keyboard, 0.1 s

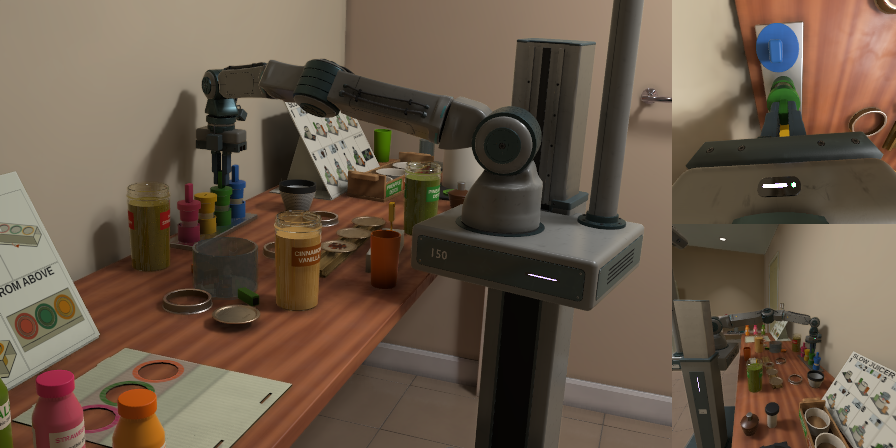R -260 448 1900, 0 100 0, 94 0 -34, 11. Base. Camera 569, 1 28 96, 100 -3 0

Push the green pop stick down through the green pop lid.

> x11
